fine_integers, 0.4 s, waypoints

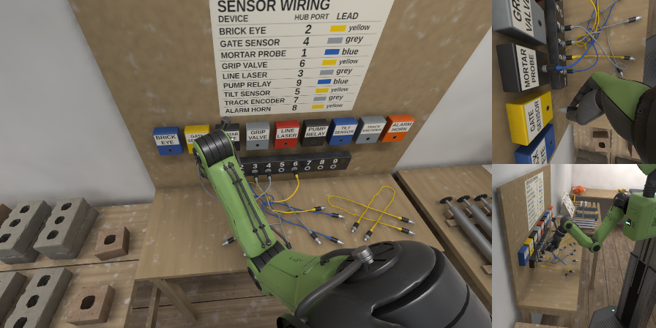R 594 -204 1068, 89 20 -42, -31 -40 -86, 3, tips 17 35 124, 16 59 126, 6 45 63, -10 43 56. Base. Head -34 46. Camera 117 -46 1554, 58 -39 -72, -56 -83 0
59394,-20414,106783,-18884,10600,-10289,275,1654,3456,12444,1599,5947,12551,646,4514,6255,-1006,4347,5567,0,0,0,-5989,8001

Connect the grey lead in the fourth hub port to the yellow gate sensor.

60869,-20998,106335,-18633,11175,-10295,0,1749,5040,11929,1870,4370,11940,643,4519,6277,-1004,4344,5575,-1,0,2,-5987,8000
